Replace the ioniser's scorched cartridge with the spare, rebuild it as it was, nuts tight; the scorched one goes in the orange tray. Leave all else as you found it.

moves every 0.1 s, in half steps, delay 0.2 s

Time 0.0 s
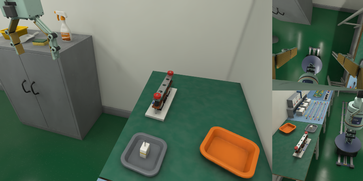C534 R396571426500600500595500469176e367392360

hold
B504500500
B515500500
B529500500
B542500500
B551500501
B554500501
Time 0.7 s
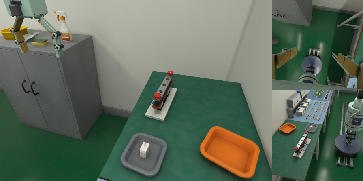C534 R399571436500600501595500469176e370392371

B553500500
B547500500
B537500500
B523500500
B509500500
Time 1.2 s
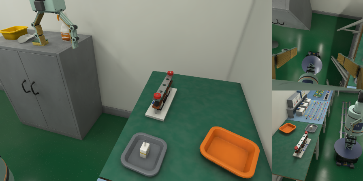C534 R407571462500600500595500469176e379392397

hold
hold
hold
hold
hold
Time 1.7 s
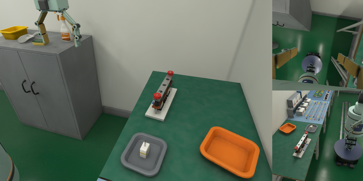C534 R408571464500600500595500469176e379392398

R517500492500516500460
R535500480500534500460
R555500467500550500460
R569500460500564500460
R577502457500570500460
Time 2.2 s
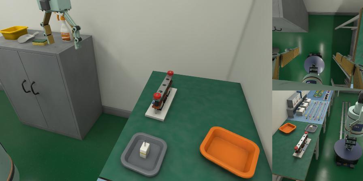C534 R415571460500600500585500448149e383392396

R577502457498570499460
R576502459497572497460
R577502457497572497460
R577504457497570497460
R577504457497570497469
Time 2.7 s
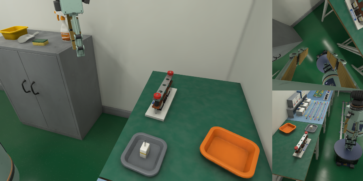C534 R436571448498600501533501406077e394392391

R576504459497572497500
R577502457497572497500
R577504457497570497500
R577504457497570497500
R577506457497572497500
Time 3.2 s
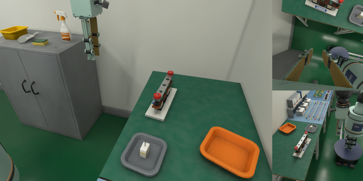C534 R457572436498600501467500406046e405394386

R577506457497572497500
R576506459497570497500
R576506459497570497500
R577508457497572497500
R577508457497572497500
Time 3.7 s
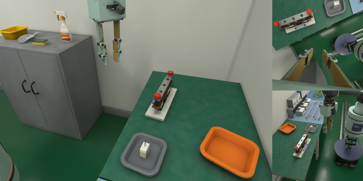C534 R477574425498600501415499448046e418398381

R577510457497572497500
R576510459497570497500
R576510459497570497500
R576512459497572497500
R578516459497572497500
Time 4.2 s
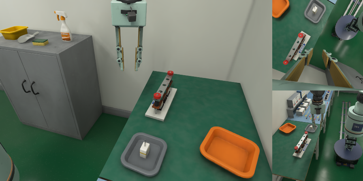C534 R498576413498600501401498514046e431403377

R576516459497570497500
R574518458497570497500
R572518459498568495500
R559516469498556495500
R542512479497538497500
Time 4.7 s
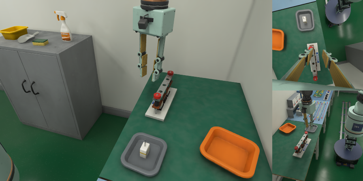C534 R518581401498600501431498573046e444410372

R522506490497520497500
R508502497
hold
hold
R497514501
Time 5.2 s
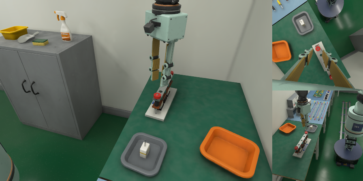C534 R524582398499600500446500584046e448413371

R497528501
R499548502
R497560501
R498558499
R498546499
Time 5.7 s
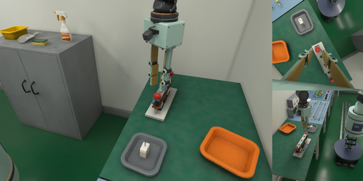C534 R524592399500600499446500584046e453417373

R500530500
R502522501
R500512500
hold
R500500500
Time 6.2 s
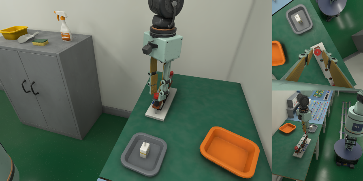C534 R524601399500600499446500584046e457421375

R500500500501500498460
R500500500500500500460
R500498500500500500460
R500500500500500500460
R500500500500500500468
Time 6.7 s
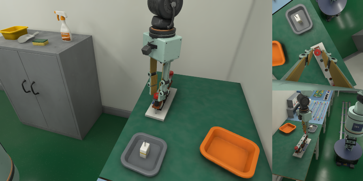C534 R524600399500600500446500584032e457421375

hold
hold
hold
R500500500500476500500
R499500502500452500500
R499500502500446500500
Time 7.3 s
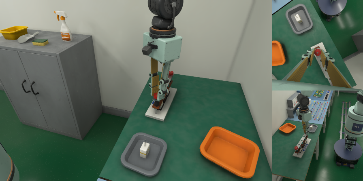C534 R524600398500600500444500583030e457421375

R500500500500446500500
R500500500500444500500
R500500500500442500500
R500500500500434500500
R500500500500426500500
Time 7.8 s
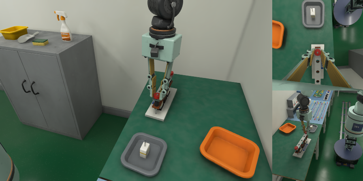C534 R524600398500600500410501544030e457421374

R500500500500420500500
R500500500500420500500
R500500500499420502500
R500500500499420502500
R502500501500418500500
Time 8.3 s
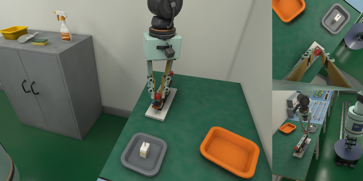C534 R523600398500600500404500473030e457421374

R502500501500420500500
R502500501500420500500
R502500501500420500500
R502500501500420500500
R502500501500420500500
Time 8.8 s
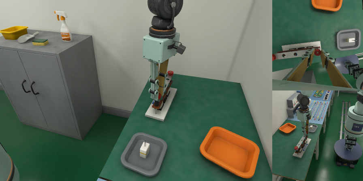C534 R523600398500600500450500414030e457421374

R502500501498418499500
R502500501498420499500
R501500503500420500500
R501500503500420500500
R501500503500420500500
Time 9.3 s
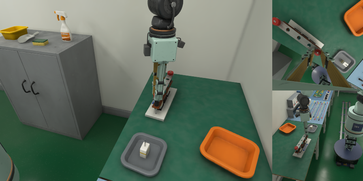C534 R523600398500600500524500403030e457421374

R501500503500420500500
R501500503500418500500
R501500503501418498500
R501500503501420498500
R501500503500420500500
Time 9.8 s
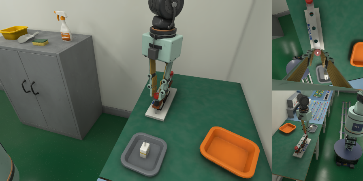C534 R523600398500600500585500447030e457421374

R501500503500420500500
R501500503500420500500
R501500503501420498500
R500500504501420498500
R501500503500420500500
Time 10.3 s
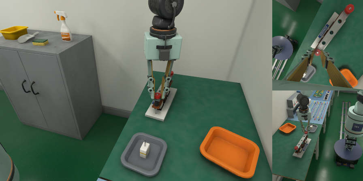C534 R524600398500600500598500521030e457421374

R499500502500420500500
R499500502500420500500
R499500502500420500500
R499500502500418500500
R499500502500418500500
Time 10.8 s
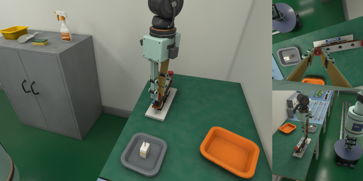C534 R524600398500600500556500583030e457421374

R499500502500420500500
R499500502500430500510
R499500502500460500509
hold
hold
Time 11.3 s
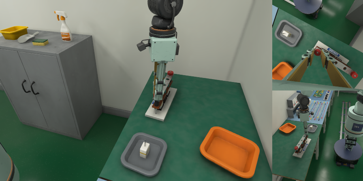C534 R524600398500600500489500599030e457421374

hold
hold
hold
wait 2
R500500500500534500500
R500500500500568500500
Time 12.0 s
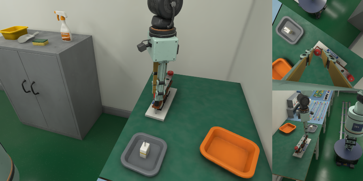C534 R524600399500600500488500599039e457421374

R500500500500580500500
R500500500500578500500
R500500500500578500500
R500500500500580500500
R500500500500580500500
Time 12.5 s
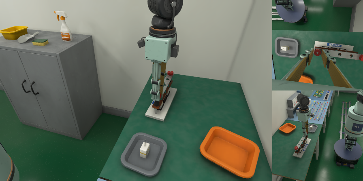C534 R523600399500600500555500584039e457421375

R500500500500578500500
R500500500500578500500
R500500500500578500500
R500500500500578500500
R500500500500578500500
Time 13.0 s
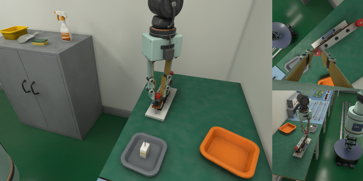C534 R523600399500600500597500523039e457421375

R500500500500578500500
R500500500500578500500
R500500500500580500500
R500500500500580500500
R500500500500578500500
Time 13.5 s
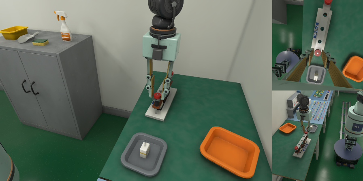C534 R523600398500600500586500450039e457421374

R500500500500578500500
R500500500500578500500
R500500500500578500500
R500500500500578500500
R500500500500580500500
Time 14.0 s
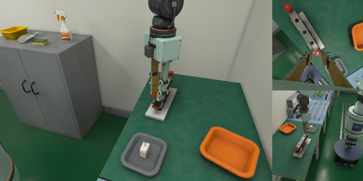C534 R523600398500600500529500404039e457421374

R500500500500580500500
R500500500500578500500
R500500500500578500500
R500500500500578500500
R500500500500578500500
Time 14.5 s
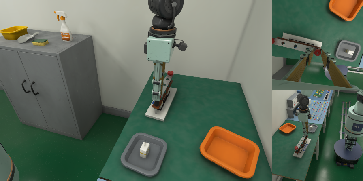C534 R523600398500600500455500411039e457421374

R500500500500578500500
R500500500500578500500
R500500500500580500500
R500500500500580500500
R500500500500578500500
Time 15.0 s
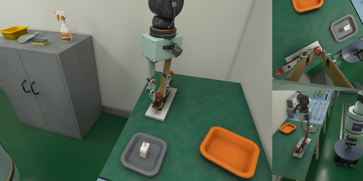C534 R523600398500600500406500466039e457421374

R500500500500578500500
R500500500500568500500
R500500500500538500500
R500500500500512500500
hold
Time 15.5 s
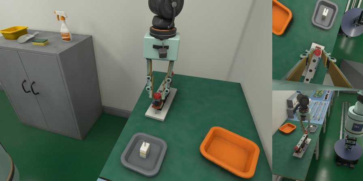C534 R523600398500600500404500527039e457421374

R500500500500498500461
hold
hold
hold
hold
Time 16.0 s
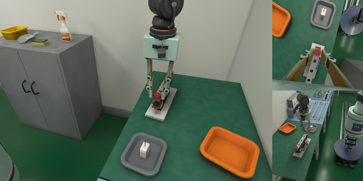C534 R523600398500600500404500527031e457421374

hold
R499500502500490500500
R499500502500460500500
R500500500500434500500
R500500500500422500500
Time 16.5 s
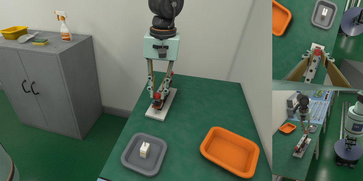C534 R523600398500600500401500514030e457421374

R500500500500420500500
R499500502500420500500
R499500502500422500500
R500500500501422498500
R500500500501422498500
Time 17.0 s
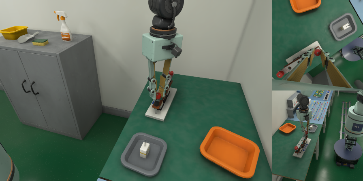C534 R523600398500600500418500443030e457421374

R502500501500420500500
R501500503500420500500
R501500503500422500500
R502500501500422500500
R502500501500422500500
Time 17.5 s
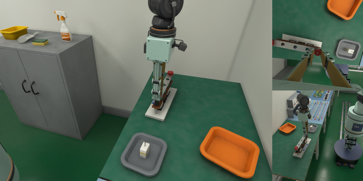C534 R523600398500600500480500402030e457421374

R502500501500422500500
R501500503500422500500
R501500503500420500500
R501500503500420500500
R501500503500422500500
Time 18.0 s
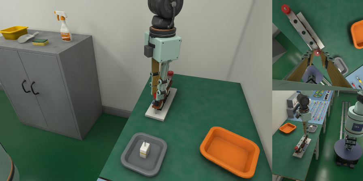C534 R523600398500600500552500415030e457421374

R501500503500422500500
R501500503502420501500
R501500503502422501500
R501500503500422500500
R501500503500420500500
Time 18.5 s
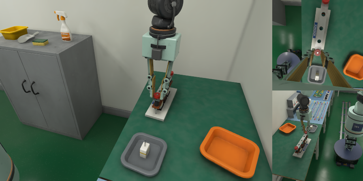C534 R523600398500600500597500474030e457421374

R501500503500420500500
R501500503502422501500
R501500503502422501500
R501500503500422500500
R499500502500422500500
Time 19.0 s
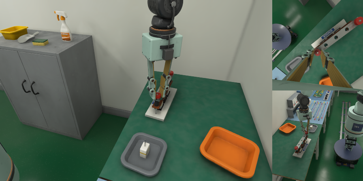C534 R524600398500600500588500547030e457421374

R499500502500422500500
R499500502500422500500
R499500502500422500500
R499500502500420500500
R499500502500420500500
